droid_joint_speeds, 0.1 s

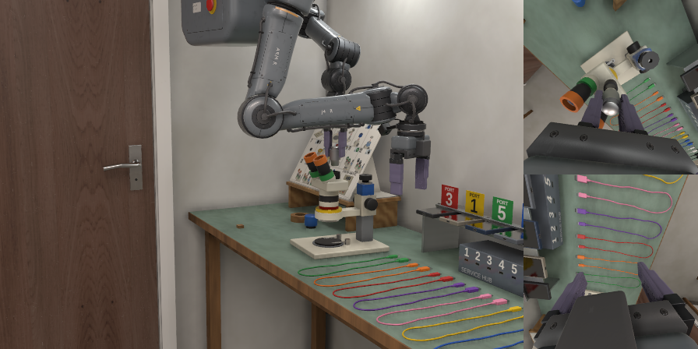R joints -22 -3 19 122 21 -102 34, 269 -380 248, 0 0 -100, -96 -27 0, 94. L joints 81 3 -113 105 -70 -15 47, 309 -19 287, 0 0 -100, 59 -80 0, 30. Torso joints 702. Base. Camera -783 -1559 528, 48 86 -16, 88 -48 0

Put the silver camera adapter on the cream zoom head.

[0.00, 0.00, 0.01, 0.00, 0.00, 0.00, -0.01, 0.00, -0.04, -0.03, -0.02, -0.02, 0.01, -0.03, 0.01, 1.00, 0.000, 0.000, 0.000, 0.00]
